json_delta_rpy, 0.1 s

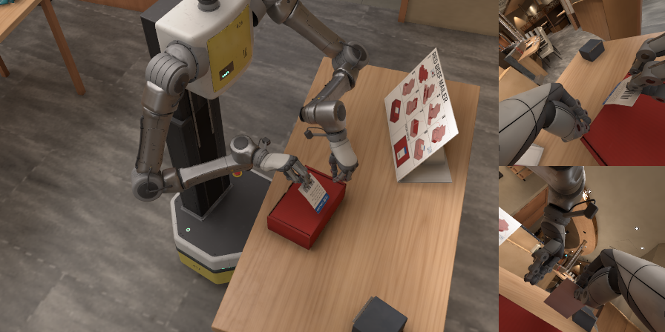R 500 -153 195, 79 2 -62, 62 1 79, 0, tips 17 44 134, 25 56 135, 6 56 134, -11 47 60. L 558 -50 151, -14 -1 -99, -93 35 13, 0, tips 18 -45 133, 26 -55 135, 6 -54 134, -11 -45 65. Base. Camera 1010 -1064 1592, -39 49 -78, 82 57 -5

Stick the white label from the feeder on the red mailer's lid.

{"right": {"position": {"x": -0.8, "y": -1.0, "z": -5.4}, "rotation": {"roll": 0.0, "pitch": -0.2, "yaw": -0.5}}}
